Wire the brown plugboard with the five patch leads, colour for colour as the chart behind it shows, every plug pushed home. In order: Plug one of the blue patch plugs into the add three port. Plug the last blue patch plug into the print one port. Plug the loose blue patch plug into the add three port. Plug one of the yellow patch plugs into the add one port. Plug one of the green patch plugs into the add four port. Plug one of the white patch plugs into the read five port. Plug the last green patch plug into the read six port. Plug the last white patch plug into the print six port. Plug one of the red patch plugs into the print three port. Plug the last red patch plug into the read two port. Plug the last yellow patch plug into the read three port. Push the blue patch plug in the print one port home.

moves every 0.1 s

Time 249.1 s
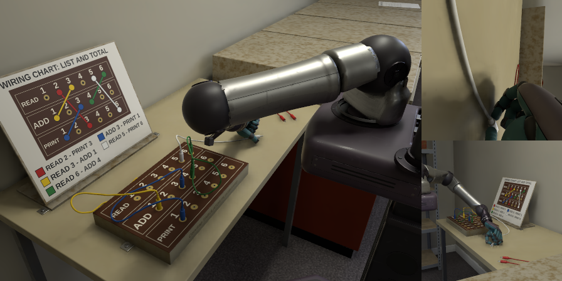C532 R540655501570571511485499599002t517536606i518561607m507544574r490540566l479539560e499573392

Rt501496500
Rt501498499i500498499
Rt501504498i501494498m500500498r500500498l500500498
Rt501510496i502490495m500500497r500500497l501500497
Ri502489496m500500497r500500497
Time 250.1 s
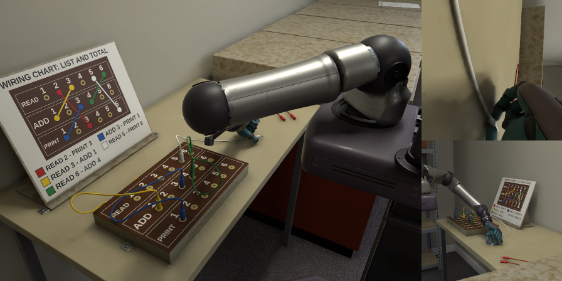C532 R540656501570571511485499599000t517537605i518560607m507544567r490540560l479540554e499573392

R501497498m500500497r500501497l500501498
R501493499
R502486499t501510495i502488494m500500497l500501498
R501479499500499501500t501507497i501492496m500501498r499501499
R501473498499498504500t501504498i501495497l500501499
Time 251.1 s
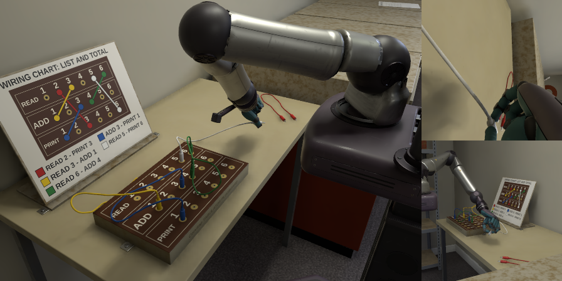C532 R539638497554583514474501597001t518536606i518558607m507545563r490543556l478542551e499535401

R503473479494490519500t500506498i501493497
R501477476494489519500t500507497i501492496
R498482473493489519500t501508496i502491495e553428555
R495486471492489519500t501510495i502490494
R492489471491490518500t501511494
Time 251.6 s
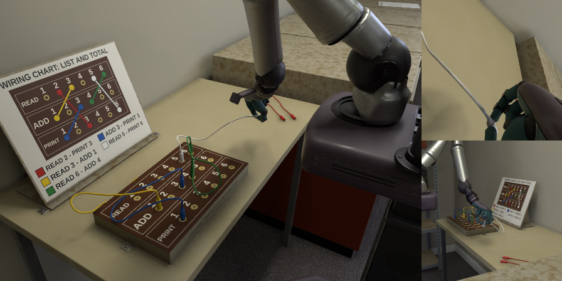C532 R538629486527596512459500591001t518536606i518558608m507545563r490543556l478542551e520499424

R491491471490490518500
R489493471489489518500i502489493
R489495471489489518500
R487497472488489517500
R487498472488489517500
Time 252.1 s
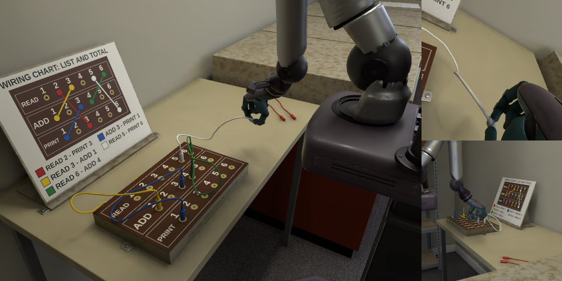C532 R531626473500600500444499583001t518536606i518558608m507545563r490543556l478542551e538489440

R486499473487489516500
R486501473486490516500
R486503473485490515500
R486504473485490515500
R486507474485489515500
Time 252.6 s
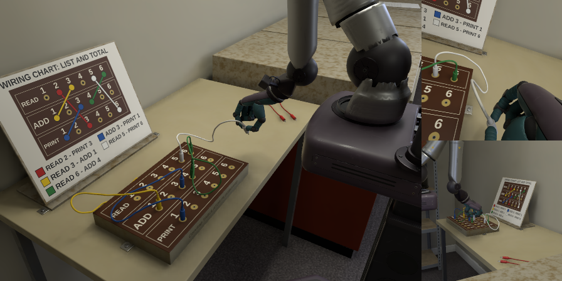C532 R524626461478595480432500573001t518536606i518558608m507545563r490543556l478542551e546491454

R486510474485489514500
R486515476484489513500
R488519479484489513500
R492521486483489512500e500546544
R496521491483490512500
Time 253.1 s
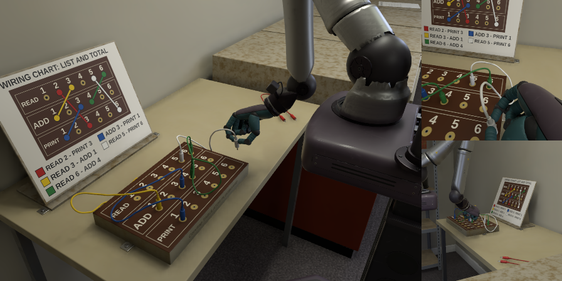C532 R517631450465582455421500561001t518536606i518558608m507545563r490543556l478542551e547505472

R499517496486492509500
R501512498490494507500
Rt500508496i502492495
R501503500t499505498i501494497
R501501500499499500500
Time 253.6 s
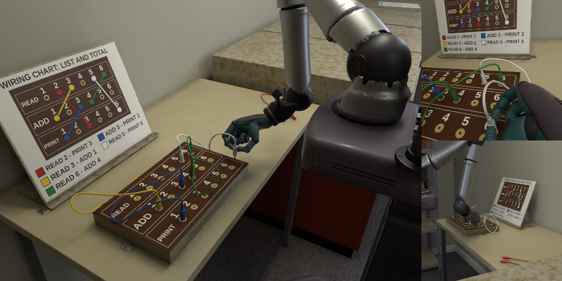C532 R516635449462571441416500554001t518536606i518558608m507545563r490543556l478542551e548516481

Rt500505498
hold
hold
R499502496499500501500
R498504493
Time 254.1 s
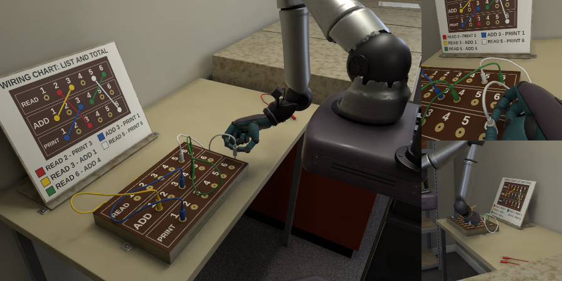C532 R516636449462571440415500553001t517536606i518558608m507545563r490543556l478542551e548516481

R496506489498500502500
R495507488498500502500
R495506489
R497504491
R499502495
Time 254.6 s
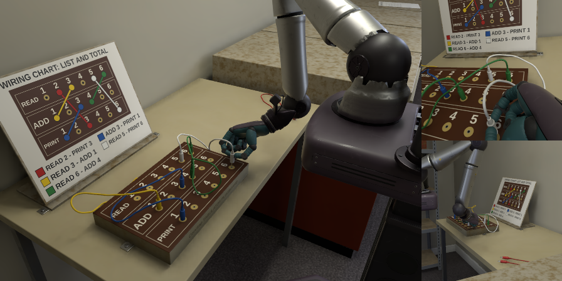C532 R514638444461568438415500553001t517536606i518558608m507545563r490543556l478542551e546522483

R500502497
R500504499
R501505500
R501503500
hold
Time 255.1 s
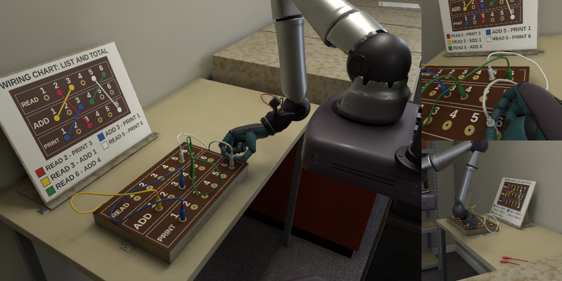C532 R514640444461568438415500553001t517536606i518558608m507545563r490543556l478542551e546523484

Rt500506497i501493496
Rt501507497i502492496
Rt501508496i502491495
hold
R501501499t500505498i501495497
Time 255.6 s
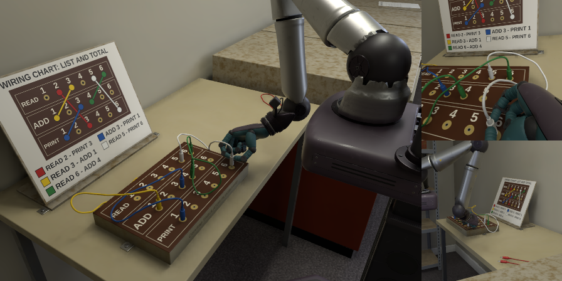C532 R514640444461568438415500553001t518535606i519558608m507545563r490543556l478542551e546523484

R501502499
R501504500
R501506500t500506497i501493496
R501506500t500507497
Rt500509496i501492496
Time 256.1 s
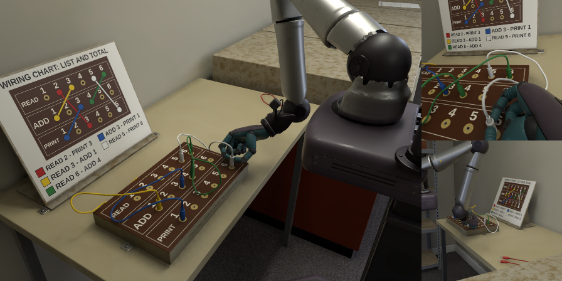C532 R514641444461568438415500553001t518535606i520558607m507545563r490543556l478542551e546525484

Rt500510495i501491495
Rt501511494i501490494
Rt501512494i501489494
hold
hold
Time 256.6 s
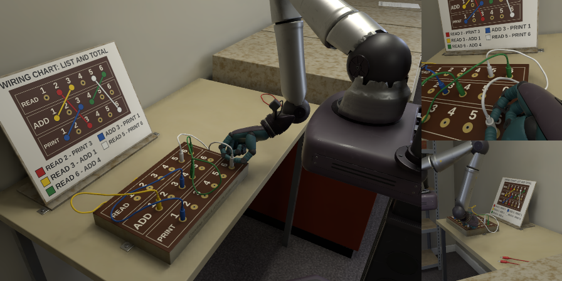C532 R514642444461568438415500553001t518535606i519558607m507545563r490543556l478542551e546526485

R500501500
R500502499
R500502498
R502502498
R503501499
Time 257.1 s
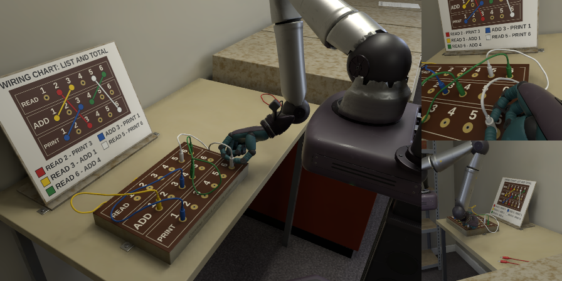C532 R514642444461568438415500553001t518535606i519558607m507545563r490543556l478542551e546526485

R502501500
hold
hold
hold
hold
Rt500506497i500494497
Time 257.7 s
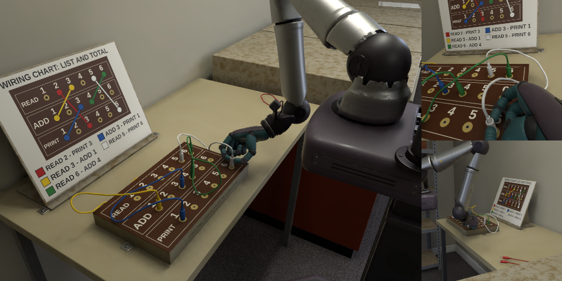C532 R514642444461568438415499553001t518535606i519558607m507545563r490543556l478542551e546526485

R501500499t500501500i500499500
Rt500498500i500502500
R501499499500500499500t500495502i500504500
R500497499504500497500t500495500i500504500
R499495499507500495500t500497500
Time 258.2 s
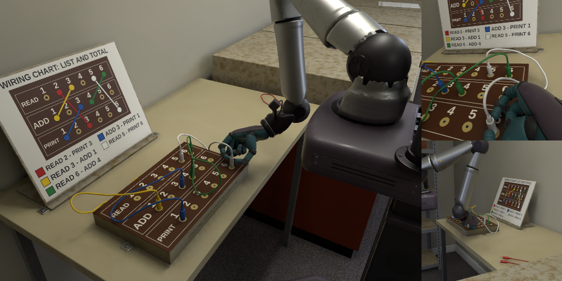C532 R514642444462570440416500553008t518531607i519562607m507545563r490543556l478542551e545525484

R499495498507500496500t500499499i500502500m500499504r500498504l501498502
Ri499501500m500498507r500499503l501497503
Ri499501500m500498507r500498507l500498505
Rm499500506r500500504
Rm499501504r500500504
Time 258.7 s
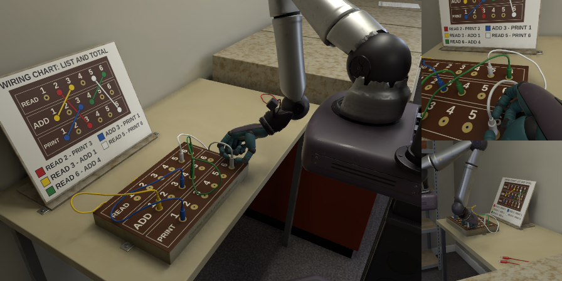C532 R514641444464574443415500553008t518531606i518564607m506543572r490541562l478539556e544521481

Rt500505500i500496500m500501503r500499504l501500504
R500500500
R499501500i501495500
Ri501495500
Rt500496500
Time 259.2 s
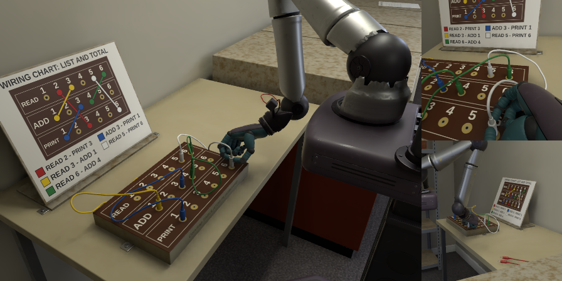C532 R513641444464574443415500553001t518534606i519558608m507544574r490540566l479539560e543521481

Rt500502498i500496498m500500499r500500499l500500499
Rt501510494i502492494m500500497r500500497l500500497
R501500499t501516491i502488492
Rt501514492m500500497r500500497l501500497
Rt501514493m500500497r500500497
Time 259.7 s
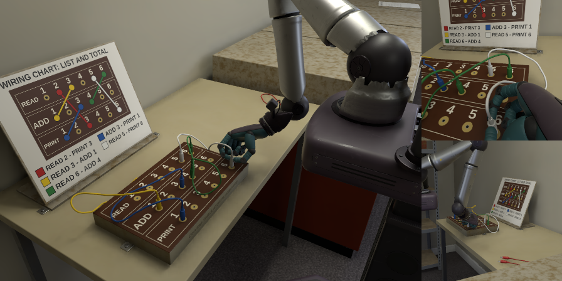C532 R514641444464574443415500553000t518535605i524556607m507544571r490540563l479539557e543522481

Rt502515493i498488493m500500497r500500497l501501498
Ri497488492m500500497r500500497l500501498
Rt502515492i499487492m500500497r500500497l500500498
R502501500m500500497l500500498
R502501499t502514492i502488492m500500497r500501498l500501498
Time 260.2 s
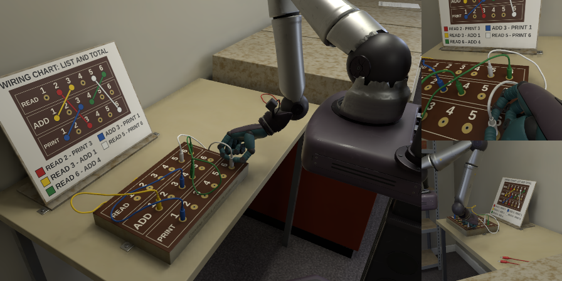C532 R513641444464574443415500553000t518535606i520557608m507544565r491540558l479540553e543521481

Rt501509495i500492495m500500497r500501498l500501498
R501501499t501510495i501491495m500501498
Rt501511494i502489494r499501499l500501499
Rt501513493i502488493
Rt502514492i503486492r499502499
Rt502515492
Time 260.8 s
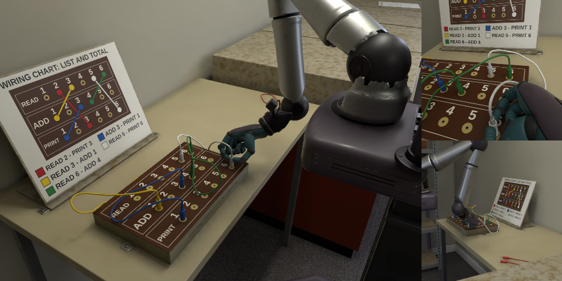C532 R513641444464574443415500553001t518535606i518557607m507545563r490542556l478542551e543522481

Ri503486491
R502502500
R503503499
R503504499
R503504499
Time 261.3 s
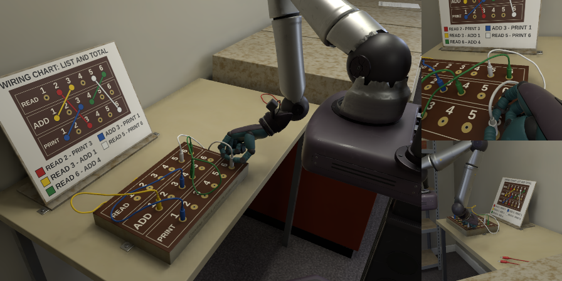C532 R513641444464574443415500553001t519535606i519557607m507545563r490543556l478542551e543522482

R503505499
hold
R503505499
R502505499
R502506500
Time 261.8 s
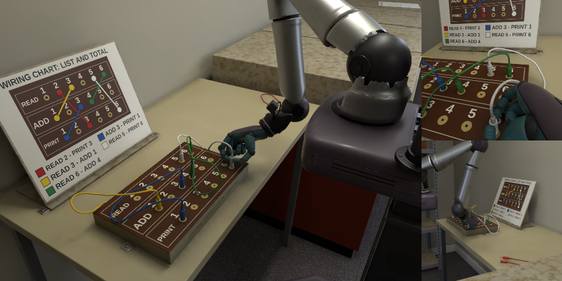C532 R514642444464574443415499553000t520537605i519558607m507545563r490543556l478542551e543523482

R502506500t499513494i503485491
R503506500
R503507500
hold
R503508501
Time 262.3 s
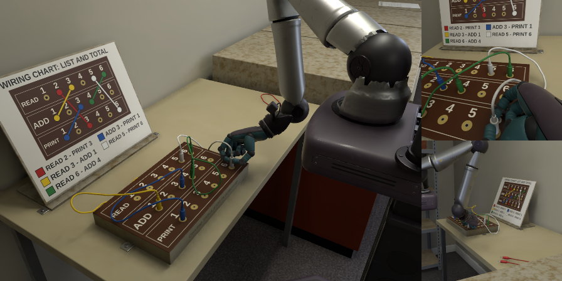C532 R513643444464574443415499553000t521537604i518558607m507545563r490543556l478542551e543524483

hold
R503506501
R503502501
R503499501
hold
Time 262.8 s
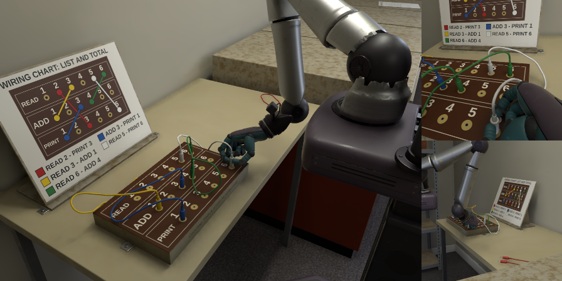C532 R513643444464574444415499553000t521538604i518558608m507545563r490543556l478542551e543524482

R502499501
hold
hold
Rt500509496i503488493
R502501501t500503499i501496498
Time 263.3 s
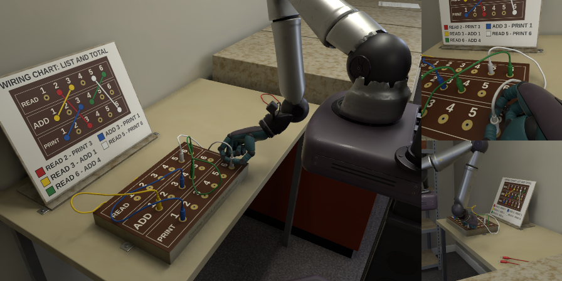C532 R514643443464574443415500553000t520538604i520557608m507545563r490543556l478542551e543524482

Rt500499500i498501500
Rt500497500i496504500
R500497501t499495500i498504499
R500494501
R500493500i499502500
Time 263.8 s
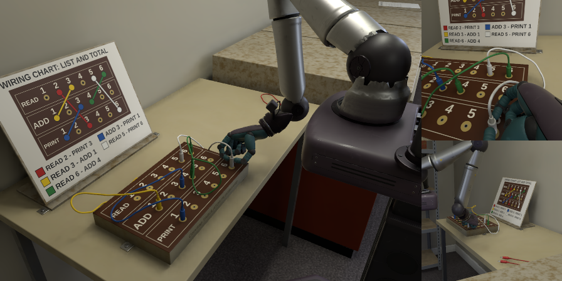C532 R514642444464574443415500553006t520533604i518563608m507545563r490543556l478542551e543523482

Rt499499501i500502500m500499505r500498503l500499501
Rt499498502m500499506r500498506l501498505
Rt499498502m500500507r500498506l500499504
Rt499498501m500500506r500500503l500499503
Rt499505501i501495500m500500506r500500505l500499505
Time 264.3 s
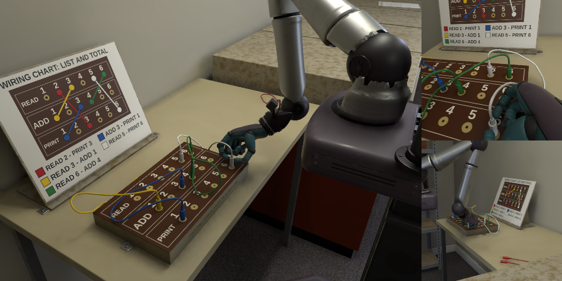C532 R514641444464574443415500553008t518531606i518564608m507544572r490540562l478540556e544522481

R501500500t499505500i500495500l501499504
R501501501i500495500
Ri501495500
Rt500497500i500499500
Rt500503497i501495497m500500498r500500498l500500499
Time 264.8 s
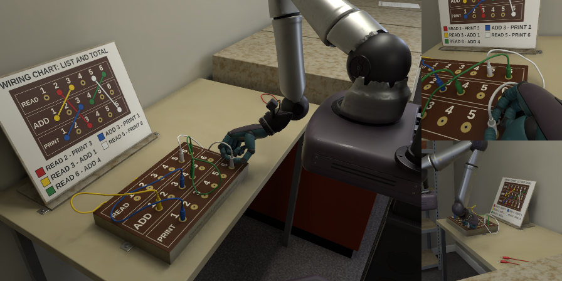C532 R514641444464574443415500553002t518534607i519558608m507544575r490540566l479539559e544522482

Rt501510494i502490493m500500497r500500497l500500497
Rt502515492i503487492m500500497l501500497
Rm500500497r500500497
Rt501516492i503485492m500500497r500500497l501501498
Rm500500497l501501498
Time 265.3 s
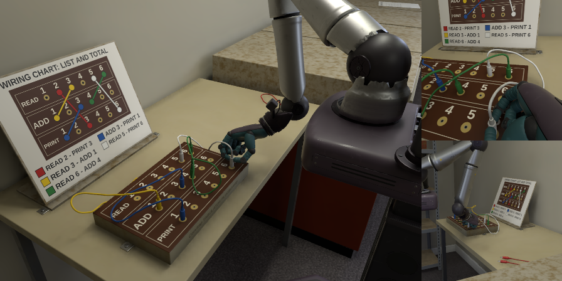C532 R514641444464574443415500553001t518535606i518558608m507544570r490540562l479539556e544522482

Ri503485491m500500497r500500497l500500498
Rm500500497l500500498
R500501499m500500497r500501497l500500498
R501502498
Rm500500497r500501498l500501499
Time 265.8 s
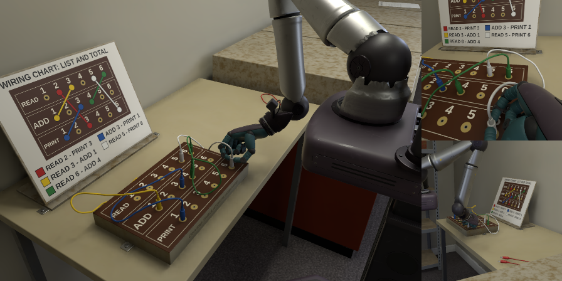C532 R514641444464574443415500553001t518535606i519557608m507544565r490541558l479540553e544522482

hold
hold
R501502499m500501499r500501499l500501499
R501503498
R501504498
Rr500501499
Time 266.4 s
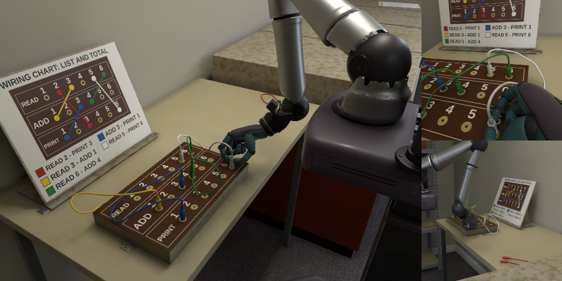C532 R514642444464574443415500553001t518535606i519557608m507545563r490542556l478541551e543522482

R501505499
hold
R501506499
hold
R501506499
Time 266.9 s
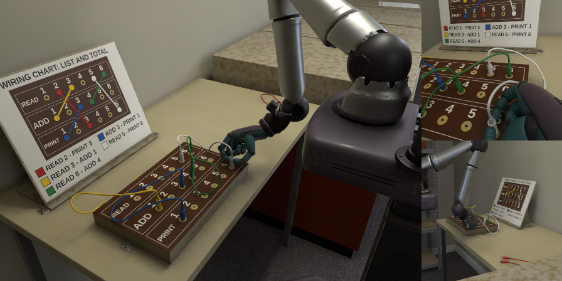C532 R514642444464574443415500553001t519535606i519557608m507545563r490543556l478542551e543523482

R501506499
R501507499
hold
R502505500
R502506500
hold
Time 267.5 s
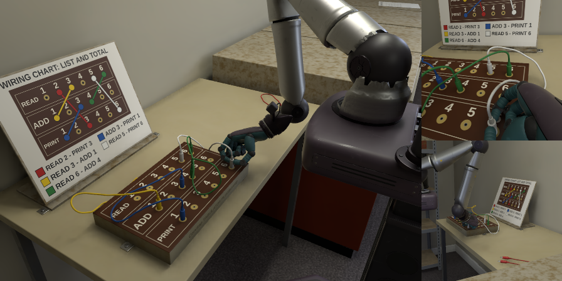C532 R514643444464574443415500553001t519535606i519557608m507545563r490543556l478542551e543524483

R502507500
hold
R501506499
R501502499
R501499499
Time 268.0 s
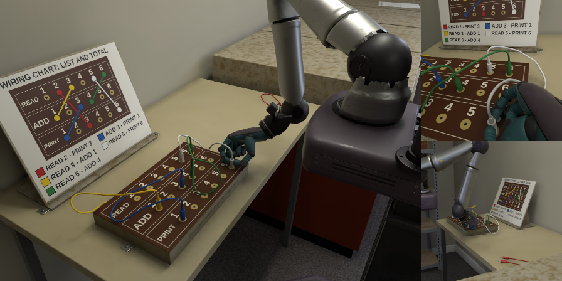C532 R514644444464574443415500553001t519535605i520558608m507545563r490543556l478542551e543525483

R501498499
R500498499
hold
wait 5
R500499499
hold
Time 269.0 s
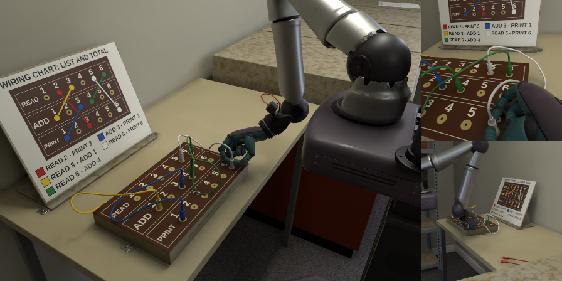C532 R514643444464574443416500554001t518535606i519557608m507545563r490543556l478542551e543524483

hold
R500500499t501508496i501492495
R500501499t501500500i500499500
R500502499t500498500i500502500
R501501500t500495502i500504500
R502499502t500496500i500504500
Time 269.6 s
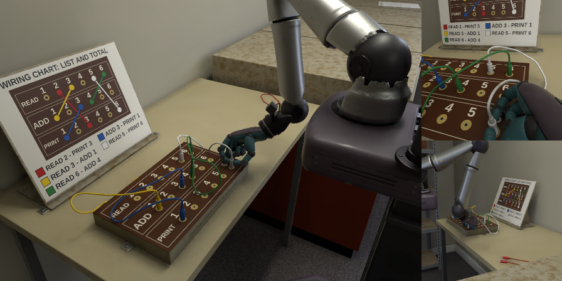C532 R513643444464574443415500553004t518533606i519559608m507545563r490543556l478542551e543524483

R505496505
R508493510t499500499i499502500m500499505r500498503l500499501
R511491514501501500500m500498507r500498506l501498505
R514488518502504498500m500498507r500498506l500499504
R516485519505508497500m500500506r500500503l500499503
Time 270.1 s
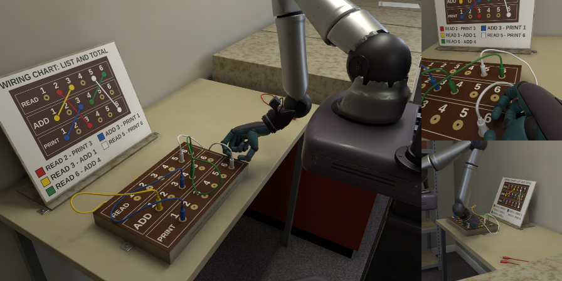C532 R517641448464575445416500555007t517531606i518563608m507543569r490540561l478540555e547520482

R516482519507513495500m499501504r500500502l500500502
R516481519509517493500m499501503r500500502
R516481519510520491500l501500502
R517483520510520490500m500500501r500500502
R517486521509520490500r500500502l500500502
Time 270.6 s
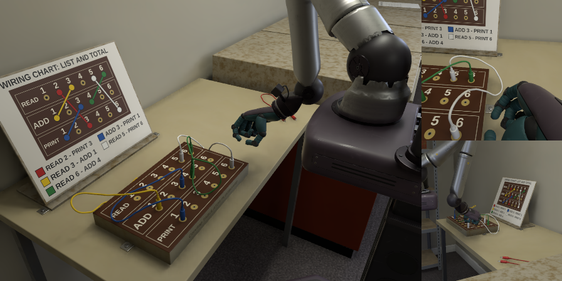C532 R523633458461585464432500574007t517531606i518563608m506543574r490540564l479539558e550507475

R517488522508520489500
R516490523508520489500
R516491524508520488500l501500501
R516492524507520488500
R516493525506521487500
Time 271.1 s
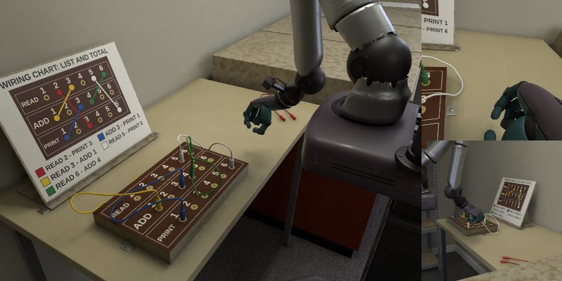C532 R531629469469594485457500590007t517531606i518563608m506543574r490540566l479539559e547497463

R515494525505521487500
R515494525504520487500
R515494526503520487500
R515495527503520486500
R514495527502520486500
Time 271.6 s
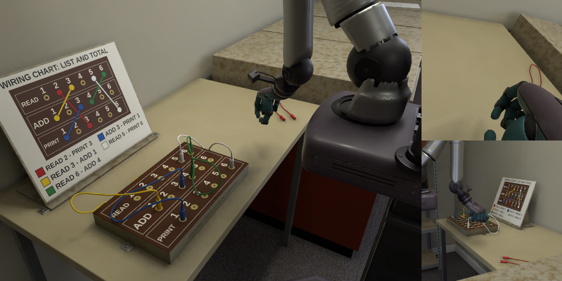C532 R538627481485599498487500599007t517531606i518563608m506543574r490540566l479539559e542490449

R514496526501520486500e468502459
R514496527500520486500e460510456
R514497528499521486500e449522451
R514497528498521486500
R513498529498520486500
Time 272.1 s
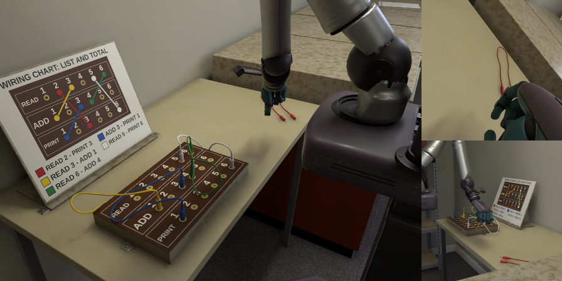C532 R546626493506600498519501598007t517531606i518563608m506543574r490540566l479539559e525495431

R511497530498519487500
R511497531497519487500
R512498531496519487500
R515500531495519487500
R516503530494520487500
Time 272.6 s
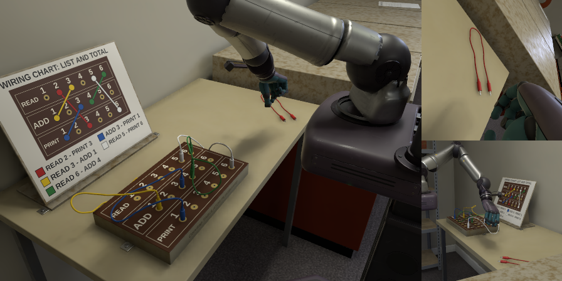C532 R551626505523597488547500589007t517531606i518563608m506543574r490540566l479539559e500531415

R517505530493520488500
R517508529492520488500
R517509529491520489500
R517512528490520490500
R517514528490520491500
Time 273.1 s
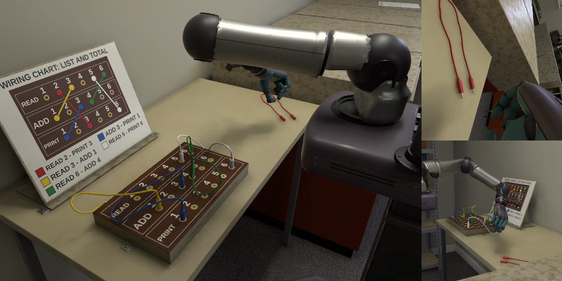C532 R558628516532590470569500572007t517531606i518563608m506543574r490540566l479540559e498552433

R516517526490520492500
R516519525489520492500
R514522523488520493500
R514524522488521494500
R512526519488521495500
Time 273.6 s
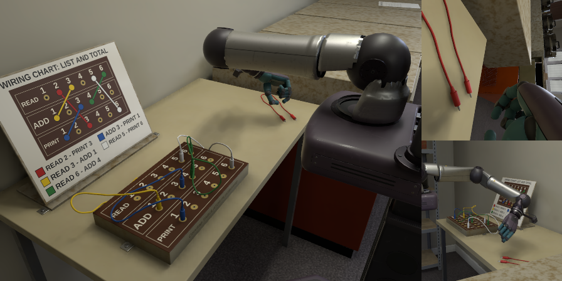C532 R565637527529577444589500545007t517531606i518563608m506543574r490540566l479540560e509565460

R511526516488520495500
R509524512490516497500
R507520508492511498500
R504514505496506500500
R503509502498503500500
